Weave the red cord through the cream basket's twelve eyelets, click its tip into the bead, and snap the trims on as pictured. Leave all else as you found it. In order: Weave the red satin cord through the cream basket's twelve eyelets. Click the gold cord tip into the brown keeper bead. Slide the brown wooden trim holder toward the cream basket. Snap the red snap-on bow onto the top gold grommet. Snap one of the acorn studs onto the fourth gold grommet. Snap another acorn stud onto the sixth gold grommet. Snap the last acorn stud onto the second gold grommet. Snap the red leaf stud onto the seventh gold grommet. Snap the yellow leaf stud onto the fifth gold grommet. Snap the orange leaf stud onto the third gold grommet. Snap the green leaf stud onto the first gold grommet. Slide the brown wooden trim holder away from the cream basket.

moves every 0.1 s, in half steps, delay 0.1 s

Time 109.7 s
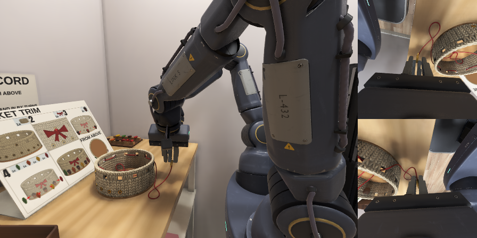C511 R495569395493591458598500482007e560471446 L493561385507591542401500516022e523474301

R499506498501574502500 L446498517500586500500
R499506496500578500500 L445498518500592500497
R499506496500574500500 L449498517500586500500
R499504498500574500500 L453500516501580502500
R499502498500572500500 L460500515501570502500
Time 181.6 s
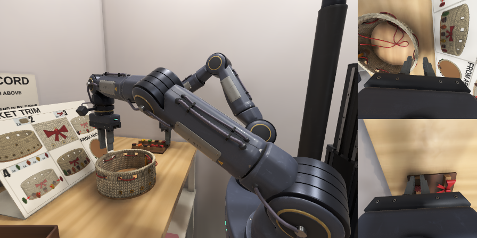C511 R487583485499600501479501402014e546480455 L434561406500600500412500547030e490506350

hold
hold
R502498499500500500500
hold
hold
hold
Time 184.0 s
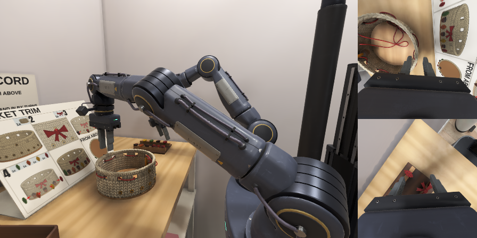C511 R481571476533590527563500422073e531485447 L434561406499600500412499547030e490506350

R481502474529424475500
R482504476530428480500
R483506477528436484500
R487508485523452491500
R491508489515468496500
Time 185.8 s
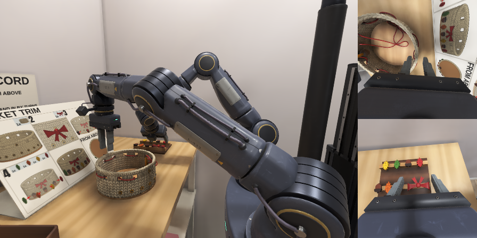C511 R475575470515571569598500479073e527484434 L434562406499600500412499547030e490506350

R501516489500502500500 L504530499
R501514492 L504526499
R500512497 L504520499500500500470
R502508499 L503510500
R503506500500500500460 L502502499
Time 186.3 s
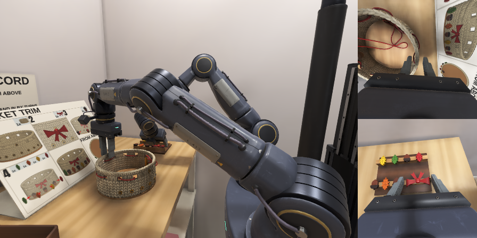C511 R475579468516571569598500478073e525486433 L435568406500600500412500547030e489507349

R502502499500500500460 L498498491500492500500
R502498499500500500460 L494498484500482500500
R502494499 L490498472500466500500
R502486499 L487498463500454500500
R502478499500500500490 L492498454500446500500
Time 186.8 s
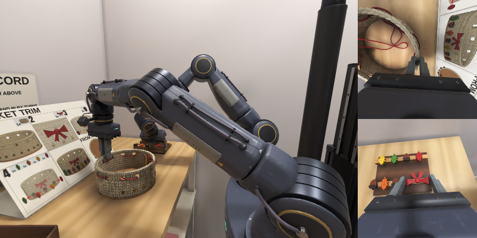C511 R475579468516571569598500478065e525485433 L433569402500600500405500531011e489505346

R502472496497500503490 L500498450500440500500
R500470482483502504490 L505498444500432500500
R499470464465506508500 L507498437500424500500
R498472444445510515500 L517498433502418499500
R495470426426512521500 L527498436502416499500
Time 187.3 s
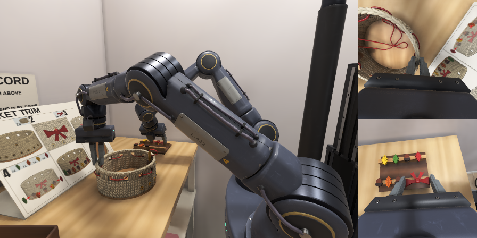C511 R475572463514582555597500475064e534480439 L433569388500600500405500469011e492496335

R494470419418514524500 L535498449500426500500
R493472417417514529500 L536498459500436500500
R493474414416514531500 L535498467499444498500
R494478416419514532500 L532498473499452498500
R493480414418514533500 L526498478499462498500
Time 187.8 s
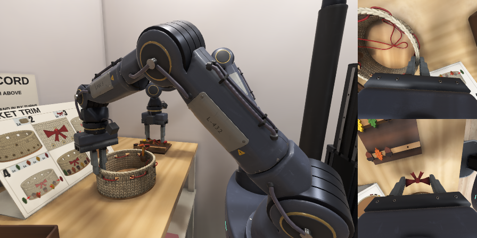C511 R473565442494599486593501463064e551477452 L441569376499600500440500420011e500486328

R494482419422514535500 L518498485500474500500
R494490434436512530500 L511498491500486500500
R497500453454508523500
R498504473473504512500
hold
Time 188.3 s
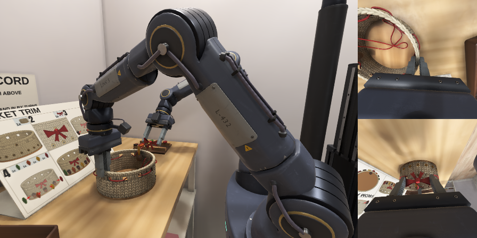C511 R471563425468572438589500454064e557480461 L445569373499600500454500411011e503484326

hold
hold
hold
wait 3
R502512493
R501526489500502500500
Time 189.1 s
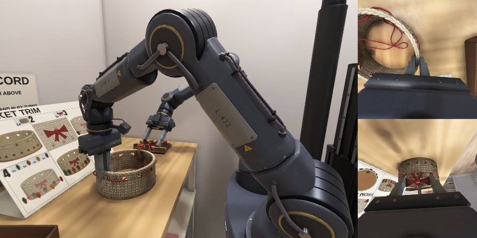C511 R471564424468571437589500454064e556480462 L445569373499600500454500411011e502484326

R497534484
R496532483
R496522485
R495512488500500500500
hold
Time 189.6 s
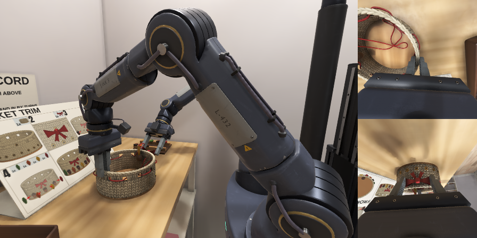C511 R470571421468571437588499453064e552483463 L444569373499600500454500411011e503484326

hold
hold
R500498494
R499500493
R498502491
R497502490 L503498500
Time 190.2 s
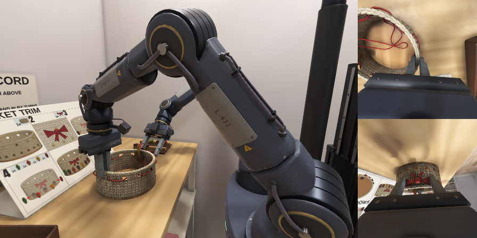C511 R469571420468571437588499453064e551483463 L445569373499600500454500411011e502484326

R495500488 L504500502
R496498485 L504500505
R493498482 L506502508
R492498478 L509502514
R492500481 L509502514
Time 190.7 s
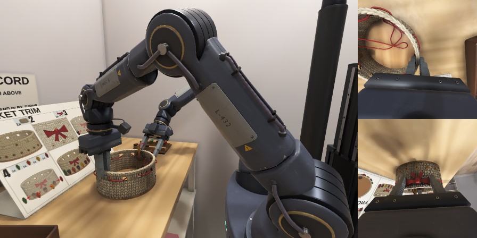C511 R468571418468571438588499453064e550483463 L445569373499600500454499411011e502484327

R493500480 L510504515
hold
L511504517
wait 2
R497500487 L510502512503500497500
R499500493 L506502508
R503500497 L505500503
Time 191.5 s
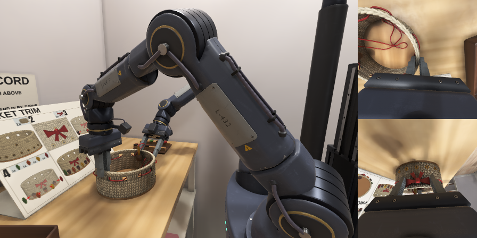C511 R468571418468571438589499454064e550483463 L444569373499600499454499411011e502484327

R505500503 L503498500
R507500505
hold
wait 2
R500500500
R500500497500500500510
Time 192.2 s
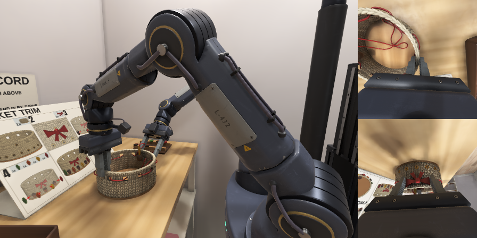C511 R468571418468571437589499454064e550483463 L445569374500600500454500411011e502484327

R500500497500502500509
R500500497
hold
hold
R507498505
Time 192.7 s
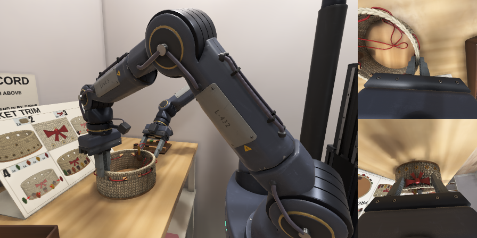C511 R468571418468571437588499453073e550483463 L445569374500600500454500411011e502484326

R512496514
R515494524
R515492530502498499500
R505490537515496493500
R496488548531492484460
